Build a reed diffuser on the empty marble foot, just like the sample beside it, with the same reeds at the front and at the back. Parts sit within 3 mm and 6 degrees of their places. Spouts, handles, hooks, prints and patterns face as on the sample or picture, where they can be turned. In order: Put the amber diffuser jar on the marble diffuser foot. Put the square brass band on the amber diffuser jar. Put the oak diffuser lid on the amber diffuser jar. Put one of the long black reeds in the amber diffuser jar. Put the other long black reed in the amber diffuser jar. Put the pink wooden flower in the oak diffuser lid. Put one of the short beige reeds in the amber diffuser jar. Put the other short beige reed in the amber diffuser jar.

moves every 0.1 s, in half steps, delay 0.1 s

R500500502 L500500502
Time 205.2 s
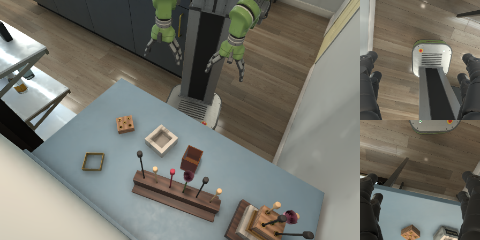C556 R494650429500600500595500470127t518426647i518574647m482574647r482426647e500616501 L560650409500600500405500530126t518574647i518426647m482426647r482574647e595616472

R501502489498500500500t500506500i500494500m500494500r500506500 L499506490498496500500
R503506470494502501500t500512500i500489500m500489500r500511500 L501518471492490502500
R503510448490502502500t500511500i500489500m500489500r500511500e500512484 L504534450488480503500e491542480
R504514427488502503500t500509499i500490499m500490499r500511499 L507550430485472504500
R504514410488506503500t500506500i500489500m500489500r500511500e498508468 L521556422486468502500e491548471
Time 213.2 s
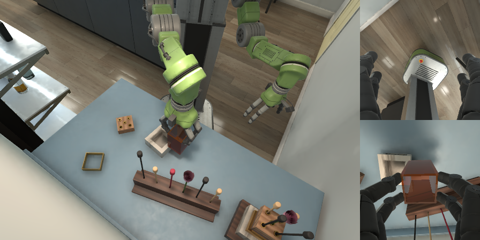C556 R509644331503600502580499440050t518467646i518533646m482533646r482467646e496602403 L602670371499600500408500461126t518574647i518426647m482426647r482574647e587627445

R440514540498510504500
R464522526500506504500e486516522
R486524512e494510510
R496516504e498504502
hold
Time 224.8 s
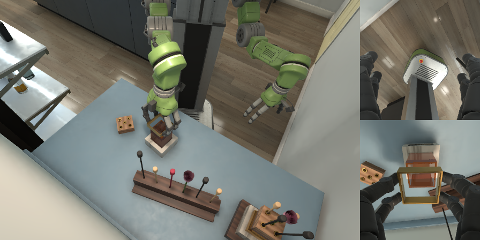C556 R496649339492599492575500434058t518464646i518537646m482537647r482464646e492612417 L602670372500600500408500461126t518574647i518426647m482426647r482574647e587628444

R502514504500498498500
hold
R498500502500500500500
R500498502
R500498502
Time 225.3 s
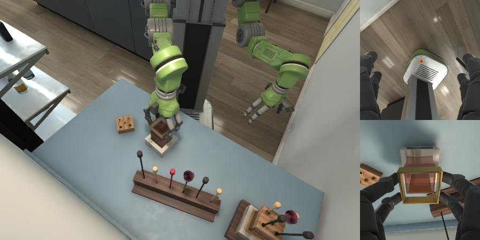C556 R497651340493599492576500435058t518464646i518537646m482537647r482464646e492614417 L602670371500600500408500461126t518574647i518426647m482426647r482574647e587628444

R498504502
R496512500
R498516500
R498518502
R498528502
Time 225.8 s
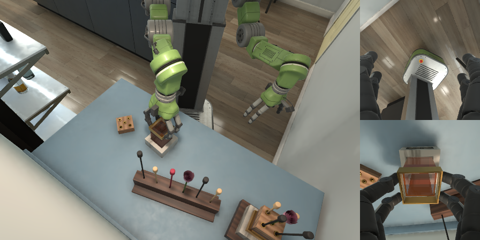C556 R496654339493599492576500435058t518464646i518537646m482537647r482464646e492616417 L602670371500600500408500461126t518574647i518426647m482426647r482574647e587628444

R500538502
R500540502
R500540502
R498538502
R500536502
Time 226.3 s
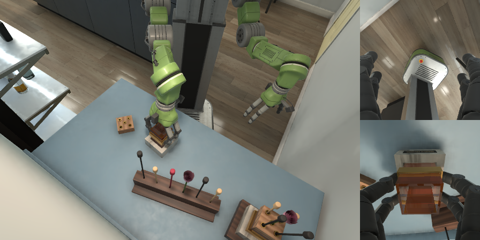C556 R496664339493599492576500435058t518464646i518537646m482537647r482464646e491620418 L602670371500600500408500461126t518574647i518426647m482426647r482574647e587628444

R500526502
R500516504
hold
R500500502
hold
R498500502
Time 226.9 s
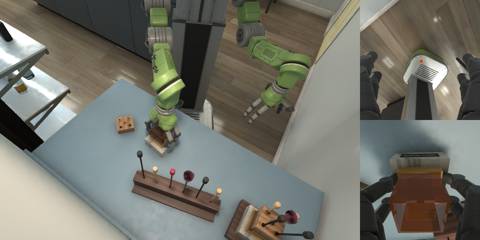C556 R496670339493599492576500435058t518464646i518537646m482537647r482464646e491624419 L602670372500600500408500461126t518574647i518426647m482426647r482574647e587628444

Rt500518496i500474494m500473493r500526494
Rt500506499i500491499m500490499r500509499
Rt500499500i500501500m500501500r500499500
Rt500499500i500501500m500501500r500499500
Rt500499500i500502500m500502500r500499500
Rt500498500i500502500m500502500r500498500
Rt500495500i500506500m500505500r500495500
Rt500493500i500509500m500507500r500493500
Rt500495500i500509500m500505500
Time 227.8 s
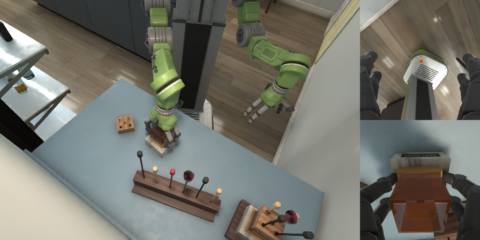C556 R496670339493599492576500435067t518458646i518541646m482542647r482458646e491624419 L602670371500600500408500461126t518574647i518426647m482426647r482574647e587628444

R500500502i500508500r500497500
R500496502i500506500
R500476502i500500501
R500454502i500497500
R500438502i500496500
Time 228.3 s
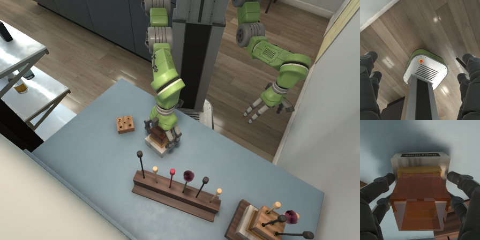C556 R496666339493599492576500435079t518454646i518549646m482545647r482454647e491622419 L602670371500600500408500461126t518574647i518426647m482426647r482574647e587628444

R496428504500502500500
R484428510502506498500
R466436520504512498500
R438458536506522496500
R416484550508530492500
